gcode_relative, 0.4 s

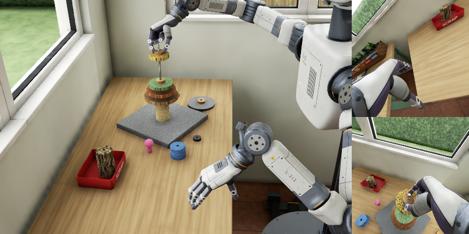R 592 -353 332, 11 45 -88, 97 -23 0, 15, tips 15 27 124, 15 68 125, 6 45 62, -10 43 56, -22 42 51. L 492 320 161, 0 0 -100, -100 0 0, 96, tips 15 12 123, 21 -106 124, 4 -106 125, -13 -107 122, -28 -104 102. Base. Camera 658 1204 958, -7 -86 -51, -99 10 -3

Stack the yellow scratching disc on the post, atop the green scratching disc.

T1 G91 G1 X0.7 Y-0.2 Z-65.9 A0.0 B0.0 C0.0 S0.3
